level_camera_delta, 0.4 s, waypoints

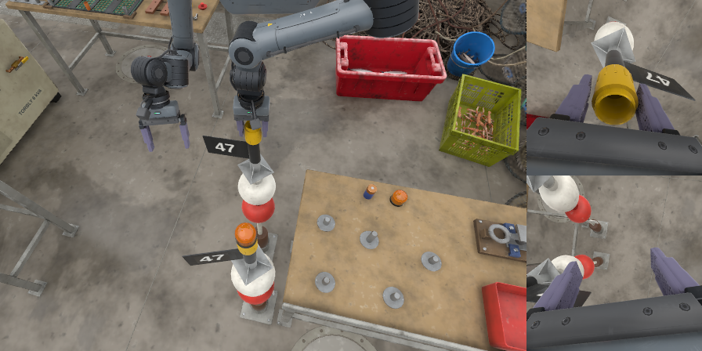R -286 697 522, 5 90 -43, -100 0 -10, 94. L -40 696 568, 0 100 0, -100 0 4, 60. Base. Camera 1808, -1 86 51, 100 1 0

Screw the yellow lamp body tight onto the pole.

R500500500 L500500500500401500500 B500500500
